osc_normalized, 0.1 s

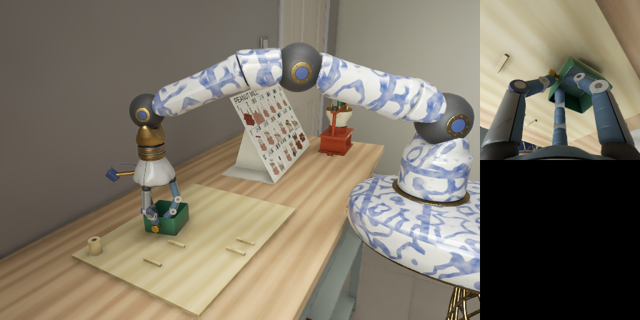R 611 311 60, 1 0 -100, 23 -97 0, 19, tips 0 -17 146, 15 9 147, -15 8 147. Base. Camera 80 859 475, 46 -82 -35, -88 -48 -2

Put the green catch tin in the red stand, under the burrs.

[0.000, 0.000, 0.000, 0.000, 0.000, 0.000, 0.85, 0.000, 0.000, 0.000, 0.000, 0.000, 0.000, 0.000, 0.000, 0.000, 0.000, 0.000, 0.000]
